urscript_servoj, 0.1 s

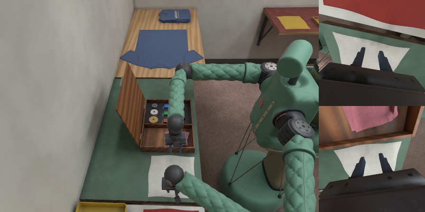R joints 90 8 -85 95 -89 88 -8, 671 251 74, -2 13 -99, -100 -10 1, 41. L joints 104 75 -104 111 -81 83 -56, 681 470 49, 1 -14 -99, 100 -1 1, 39. Torso joints 493. Base. Camera 689 1014 1189, 6 -71 -70, -100 -5 -3
servoj([1.5674, 0.1310, -1.4822, 1.6663, -1.5486, 1.5291, -0.1326]) # right
rq_move(161) # right
servoj([1.8162, 1.3073, -1.8161, 1.9384, -1.4122, 1.4487, -0.9718]) # left
rq_move(165) # left
set_torso([0.493])
set_base([0.000, 0.000, 0.0000])

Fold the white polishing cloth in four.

servoj([1.5488, 0.1275, -1.4930, 1.6642, -1.5863, 1.4903, -0.0246]) # right
servoj([1.8165, 1.3073, -1.8161, 1.9384, -1.4119, 1.4491, -0.9730]) # left
